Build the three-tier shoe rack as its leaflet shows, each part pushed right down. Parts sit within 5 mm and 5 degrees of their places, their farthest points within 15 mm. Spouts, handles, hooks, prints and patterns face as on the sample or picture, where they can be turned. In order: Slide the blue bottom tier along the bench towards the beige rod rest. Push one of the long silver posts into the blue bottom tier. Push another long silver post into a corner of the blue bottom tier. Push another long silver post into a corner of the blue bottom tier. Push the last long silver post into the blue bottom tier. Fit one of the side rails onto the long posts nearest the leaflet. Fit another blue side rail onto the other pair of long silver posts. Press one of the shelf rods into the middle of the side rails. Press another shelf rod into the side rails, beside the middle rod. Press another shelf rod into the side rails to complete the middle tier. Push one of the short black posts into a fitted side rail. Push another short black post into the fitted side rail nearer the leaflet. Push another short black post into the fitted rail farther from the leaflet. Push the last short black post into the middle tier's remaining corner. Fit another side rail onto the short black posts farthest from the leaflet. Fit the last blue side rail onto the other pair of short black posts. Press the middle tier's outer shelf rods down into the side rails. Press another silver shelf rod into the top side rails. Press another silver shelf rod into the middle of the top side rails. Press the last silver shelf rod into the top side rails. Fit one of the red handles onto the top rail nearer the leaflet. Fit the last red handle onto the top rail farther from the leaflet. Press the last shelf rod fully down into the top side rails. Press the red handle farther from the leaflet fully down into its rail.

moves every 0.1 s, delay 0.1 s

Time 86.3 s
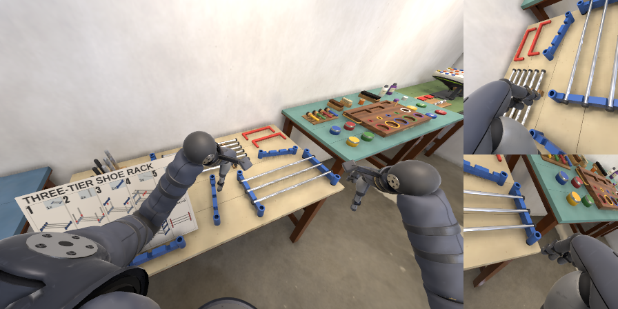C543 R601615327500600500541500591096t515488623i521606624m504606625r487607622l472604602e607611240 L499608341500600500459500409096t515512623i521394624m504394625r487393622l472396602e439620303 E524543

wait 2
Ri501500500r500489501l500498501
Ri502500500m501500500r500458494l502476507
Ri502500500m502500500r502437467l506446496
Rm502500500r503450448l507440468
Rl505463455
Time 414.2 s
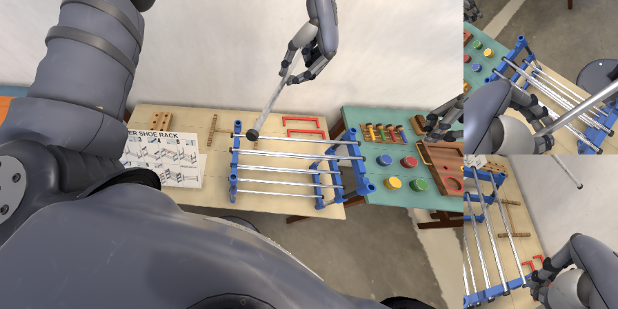C564 R610574296500600500437499578000t513541624i524547625m506551624r490541561l479540555e637555207 L537562326457590501424463554007t515465624i524443626m507443625r490457555l478458551e464525340 E525563

L529505451494524492500t502487496i499506498m499505498
L524515458494525491500
L520528465494525491500e525523497
L514542475493525491500e518532499
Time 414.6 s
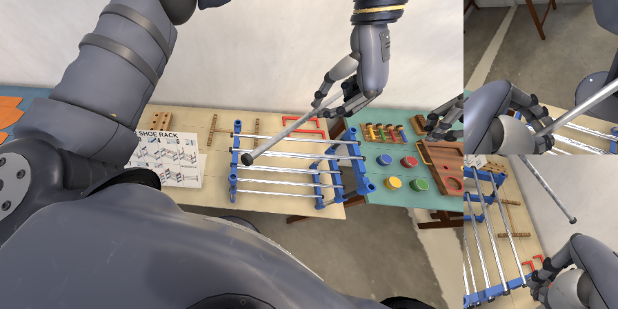C564 R610574296500600501437499578000t513541624i524547625m506551624r490541561l479540555e637555207 L549565305469595507446476581007t516465624i524443626m506443626r490457555l478458551e478530338 E525563

L507553486493525490500e511542501
Re500499500 L502560493494525490500e504546501
L500562496494525490500e501545499
L500557497494523490500e501540497
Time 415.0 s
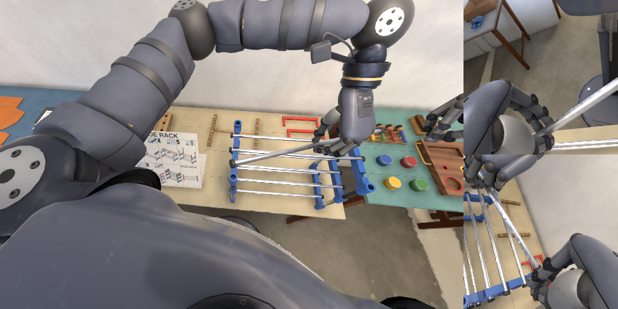C564 R610574296500600501437499578000t513541624i524547625m506551624r490541561l479540555e637555207 L554588297485599507478490597007t516465624i524443626m506443626r490457555l478458551e484547338 E525563

L500547498494520491500
L500538499496514493500
L500532499
L500522500
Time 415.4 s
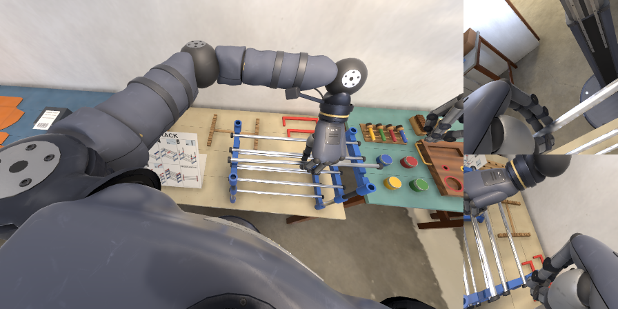C564 R610574296500600501437499578000t513541624i524547625m506551624r490541561l479540555e637555207 L555609296499600501507499600007t516465624i524443626m506443626r490457555l478458551e484563336 E525563

hold
L500501500
hold
hold
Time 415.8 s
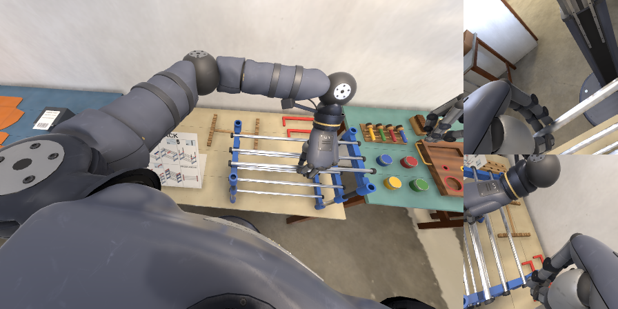C564 R610574296500600501437499578000t513541624i524547625m506551624r490541561l479540555e637555207 L555615296500600500508500600007t516465624i524443626m506443626r490457555l478458551e484566335 E525563

L498502499500502499500
L496504498500503499500
L497506499500502499500
L499507500
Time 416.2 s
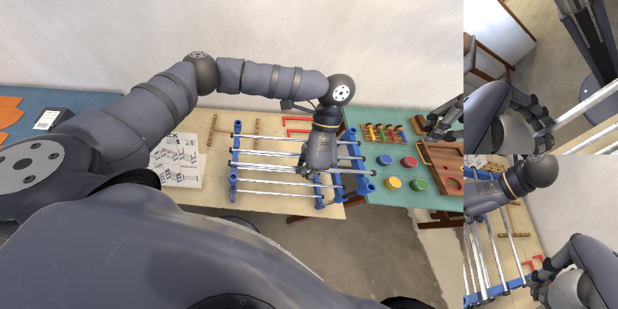C564 R610574296500600501437499578000t513541624i524547625m506551624r490541561l479540555e637555207 L554616296501600501510499599007t516465624i524443626m506443626r490457555l478458551e484567335 E525563

L500508500
L500507500
L500504500
hold
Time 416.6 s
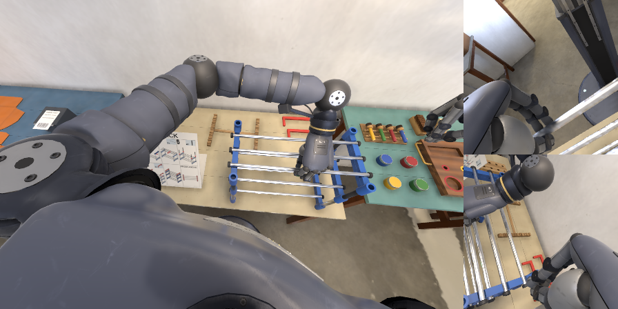C564 R610574296500600501437499578000t513541624i524547625m506551624r490541561l479540555e637555207 L554619296501600500511499599007t516465624i524443626m506443626r490457555l478458551e484569335 E525563

hold
Lt500491497i499505498m500503499
Lt500497499i500502499m500501499
Lt500501500i500499500m500499500
Lt500502500i500498500m500498500
Lt500503500i500497500m500497500
Lt500504500i500496500m500496500
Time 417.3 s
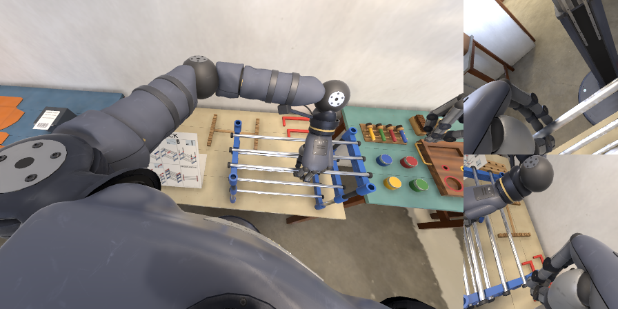C564 R610574296500600501437499578000t513541624i524547625m506551624r490541561l479540555e637555207 L554620296501600501511499599012t515468625i524441625m506441626r490457555l478458551e484569335 E525563

Lt500503500i500496500m500496500r500501501l500501501
Lt500501500r500501502l500500503
Lr500501505l500501504
Li499500500r500501504l501502506
